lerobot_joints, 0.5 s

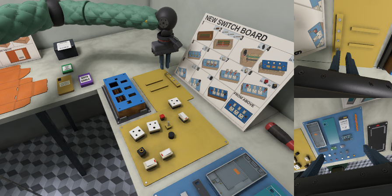R joints 93 60 -83 114 -86 98 -126, 704 -314 233, 0 0 -100, 0 -100 0, 110. L joints 79 55 -84 98 -96 88 126, 806 354 66, -1 0 -100, -99 12 1, 16. Torso joints 614. Base. Camera 459 -243 489, 28 69 -67, 90 -42 -6
{"right_j1.pos": 92.5, "right_j2.pos": 60.0, "right_j3.pos": -83.2, "right_j4.pos": 113.6, "right_j5.pos": -85.5, "right_j6.pos": 97.5, "right_j7.pos": -126.0, "right_grip.pos": 100, "left_j1.pos": 79.2, "left_j2.pos": 55.0, "left_j3.pos": -83.6, "left_j4.pos": 97.8, "left_j5.pos": -96.4, "left_j6.pos": 88.3, "left_j7.pos": 125.8, "left_grip.pos": 15, "t1.pos": 614.5, "forward.pos": 0.0, "left.pos": 0.0, "turn_left.pos": 0.0}

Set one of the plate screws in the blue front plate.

{"right_j1.pos": 92.6, "right_j2.pos": 60.0, "right_j3.pos": -83.2, "right_j4.pos": 113.7, "right_j5.pos": -85.5, "right_j6.pos": 97.5, "right_j7.pos": -125.9, "right_grip.pos": 100, "left_j1.pos": 76.9, "left_j2.pos": 53.5, "left_j3.pos": -83.9, "left_j4.pos": 94.3, "left_j5.pos": -98.3, "left_j6.pos": 85.7, "left_j7.pos": 130.2, "left_grip.pos": 15, "t1.pos": 614.5, "forward.pos": 0.1, "left.pos": 0.0, "turn_left.pos": 0.0}
